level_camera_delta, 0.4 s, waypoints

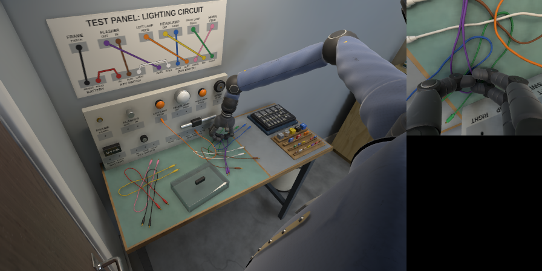R 116 898 954, -13 99 4, -99 -13 -3, 0, tips 0 -9 157, 15 5 159, -15 3 158. Base. Camera 912, 2 68 74, 100 -3 0

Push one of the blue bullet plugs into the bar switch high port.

R533352475499486491500t500503498i500498499m500499499 B500500500
